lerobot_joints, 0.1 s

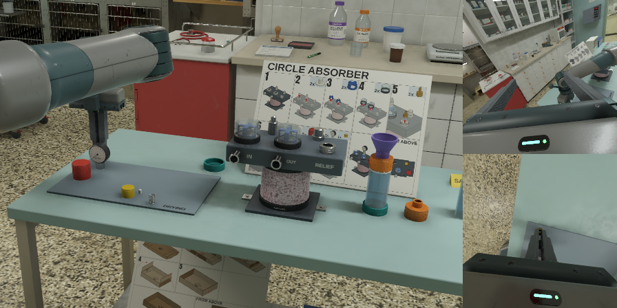R joints 89 6 -100 66 -87 80 44, 702 12 39, 0 0 -100, 26 -96 0, 7. L joints 56 35 -10 138 -125 88 19, 601 184 442, 83 -52 -20, -55 -82 -17, 128. Torso joints 678. Base. Camera -390 -825 575, 85 37 -37, 41 -91 3
{"right_j1.pos": 88.8, "right_j2.pos": 6.4, "right_j3.pos": -100.4, "right_j4.pos": 65.7, "right_j5.pos": -87.0, "right_j6.pos": 80.0, "right_j7.pos": 43.8, "right_grip.pos": 5, "left_j1.pos": 56.2, "left_j2.pos": 35.4, "left_j3.pos": -9.8, "left_j4.pos": 138.5, "left_j5.pos": -124.7, "left_j6.pos": 88.4, "left_j7.pos": 19.4, "left_grip.pos": 100, "t1.pos": 677.6, "forward.pos": 0.0, "left.pos": 0.0, "turn_left.pos": 0.0}

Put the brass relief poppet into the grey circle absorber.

{"right_j1.pos": 88.8, "right_j2.pos": 6.3, "right_j3.pos": -100.4, "right_j4.pos": 65.3, "right_j5.pos": -86.9, "right_j6.pos": 80.1, "right_j7.pos": 43.6, "right_grip.pos": 5, "left_j1.pos": 56.2, "left_j2.pos": 35.4, "left_j3.pos": -9.8, "left_j4.pos": 138.4, "left_j5.pos": -124.7, "left_j6.pos": 88.4, "left_j7.pos": 19.4, "left_grip.pos": 100, "t1.pos": 677.5, "forward.pos": -0.1, "left.pos": 0.0, "turn_left.pos": 0.0}
